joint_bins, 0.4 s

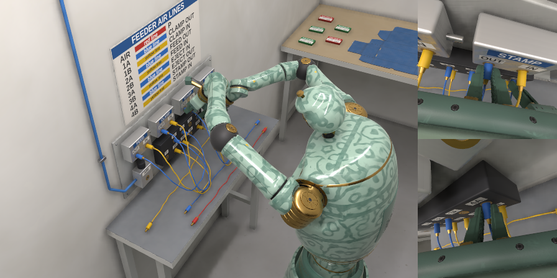R joints 114 41 -104 96 -122 47 -113, 679 -139 154, 65 37 -67, -1 -87 -49, 13. L joints 128 -3 -106 62 -120 82 -136, 679 -45 255, 64 -2 -77, -1 -100 1, 14. Torso joints 228. Base. Camera -121 1106 1311, 40 -64 -66, -86 -51 -3

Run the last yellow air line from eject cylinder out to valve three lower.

129 130 128 132 129 130 127 55 130 129 128 132 130 131 128 55 128 129 128 128
